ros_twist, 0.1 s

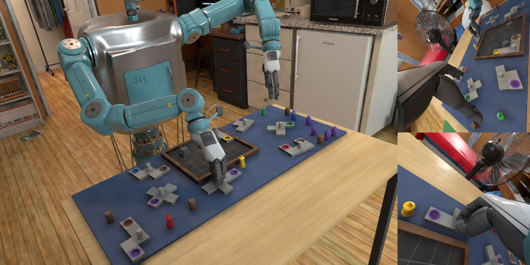R 662 -81 817, 0 0 -100, 97 -25 0, 6, tips 14 35 124, 24 56 126, 6 56 125. L 499 307 917, 0 0 -100, -80 60 0, 96, tips 15 12 123, 21 -106 124, 4 -106 125. Base. Camera 1234 -482 1341, -74 47 -48, 58 81 -11

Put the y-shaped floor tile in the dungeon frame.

right_twist: {linear: {x: -0.016, y: 0.000, z: 0.081}, angular: {x: 0.00, y: 0.00, z: 0.17}}
right_gripper: {position: 0.000}
right_thumb: {thumb_x: 0.000, thumb_y: 0.000, thumb_z: 0.000}
right_index: {index_x: 0.000, index_y: 0.000, index_z: 0.000}
right_middle: {middle_x: 0.000, middle_y: 0.000, middle_z: 0.000}
left_twist: {linear: {x: 0.000, y: 0.000, z: 0.000}, angular: {x: 0.00, y: 0.00, z: 0.00}}
left_gripper: {position: 0.096}
left_thumb: {thumb_x: 0.000, thumb_y: 0.000, thumb_z: 0.000}
left_index: {index_x: 0.000, index_y: 0.000, index_z: 0.000}
left_middle: {middle_x: 0.000, middle_y: 0.000, middle_z: 0.000}
cmd_vel: {linear: {x: 0.000, y: 0.000}, angular: {z: 0.00}}
